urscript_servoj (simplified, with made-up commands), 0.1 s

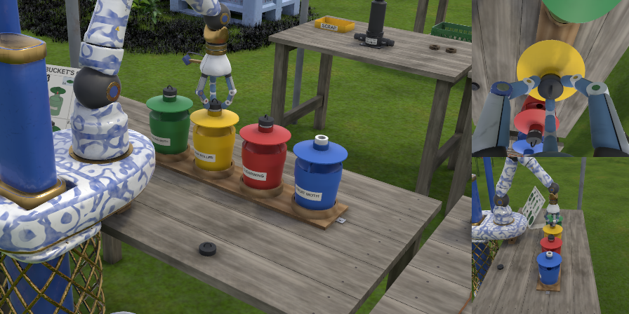R joints -3 15 -16 118 6 47 -1, 435 -75 232, 0 0 -100, 96 -27 0, 39, tips 0 -27 146, 24 14 147, -24 14 147. Torso joints 583. Base. Camera -896 -1062 875, 74 50 -44, 58 -82 4
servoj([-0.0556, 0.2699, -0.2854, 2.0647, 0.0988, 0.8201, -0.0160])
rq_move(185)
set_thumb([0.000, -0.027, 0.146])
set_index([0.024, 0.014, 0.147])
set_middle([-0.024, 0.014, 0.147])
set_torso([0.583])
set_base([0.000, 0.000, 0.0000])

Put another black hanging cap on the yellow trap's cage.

servoj([-0.0547, 0.2728, -0.2848, 2.0632, 0.1000, 0.8184, -0.0171])
rq_move(177)
set_thumb([0.000, -0.030, 0.146])
set_index([0.026, 0.015, 0.147])
set_middle([-0.027, 0.015, 0.147])
set_base([0.000, 0.000, -0.0001])
